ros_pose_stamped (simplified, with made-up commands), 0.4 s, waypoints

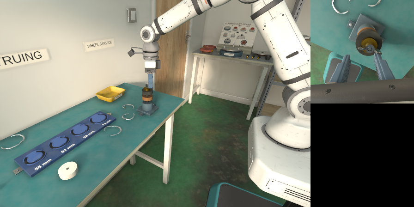R 642 6 160, 0 0 -100, 46 -89 0, 44. Base. Camera 294 647 460, 39 -78 -49, -89 -45 1
pose: {position: {x: 0.6423, y: 0.0057, z: 0.1603}, orientation: {x: -0.972, y: -0.236, z: 0.000, w: 0.001}}
gripper: {position: 0.0437}
base: {forward: 0.0000, left: 0.0000, turn_left: 0.000}

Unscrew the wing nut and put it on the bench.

pose: {position: {x: 0.6770, y: 0.0194, z: 0.1600}, orientation: {x: -0.992, y: -0.124, z: -0.001, w: 0.001}}
gripper: {position: 0.0442}
base: {forward: 0.0001, left: 0.0000, turn_left: 0.000}
